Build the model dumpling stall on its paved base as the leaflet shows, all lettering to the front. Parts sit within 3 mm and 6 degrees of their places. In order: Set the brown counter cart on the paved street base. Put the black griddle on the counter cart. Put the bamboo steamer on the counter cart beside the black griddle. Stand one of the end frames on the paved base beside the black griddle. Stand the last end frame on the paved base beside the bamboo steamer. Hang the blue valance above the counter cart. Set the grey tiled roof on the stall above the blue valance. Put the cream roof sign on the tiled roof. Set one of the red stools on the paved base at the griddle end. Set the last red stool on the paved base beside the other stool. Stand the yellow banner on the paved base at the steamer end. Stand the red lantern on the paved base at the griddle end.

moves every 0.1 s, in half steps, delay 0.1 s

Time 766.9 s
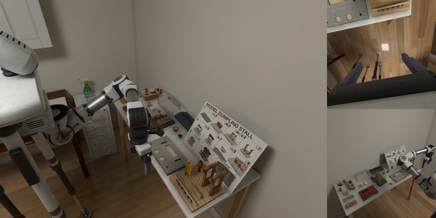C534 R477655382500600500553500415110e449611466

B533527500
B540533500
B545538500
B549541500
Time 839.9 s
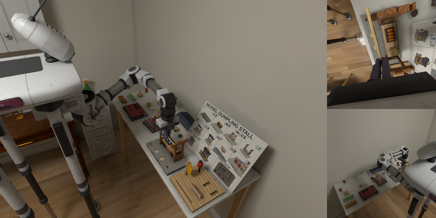C534 R505674439501600500587499549005e457618516

R498512500
R498510500
R500510500
R500510500
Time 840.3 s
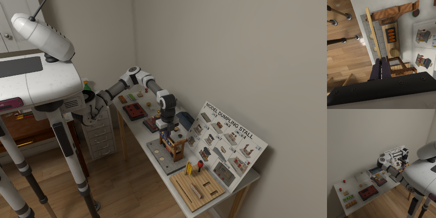C534 R505676440500600500587500549005e457619517

R500510500
R500510500
R502512500
R500510500
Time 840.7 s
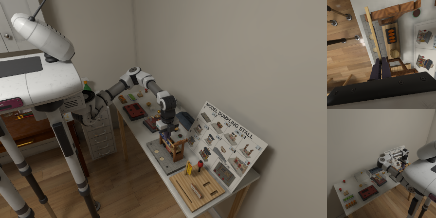C534 R505678440500600501587500550005e458620516

R500500500500500500500
hold
hold
hold
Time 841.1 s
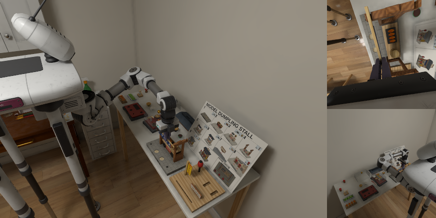C534 R505678440500600501587500550005e458620516

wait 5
R502502501
hold
hold
R500504500
R500506500500500500500
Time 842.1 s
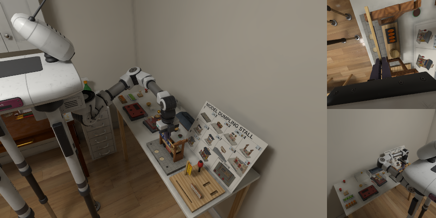C534 R505678440500600500587500549005e458620517

R500508500
hold
hold
hold
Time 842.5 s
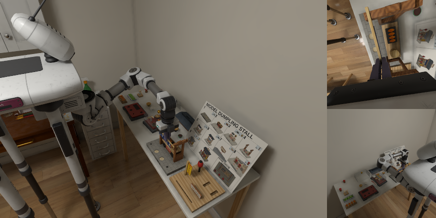C534 R505678439500600500587500549005e458620517

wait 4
R500500500500500500500
hold
hold
hold
R500500500500500500535
R500502502
R500502502502500501500
hold
hold
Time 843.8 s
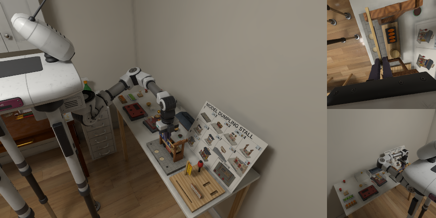C534 R505679440500600500587500549016e458620517

hold
hold
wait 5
R500494500
R500480500
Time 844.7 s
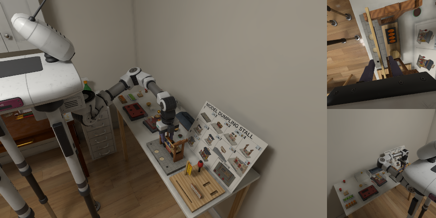C534 R505679440500600501587500549040e458620517

R504468507
R513462528
R524466554
R536474577
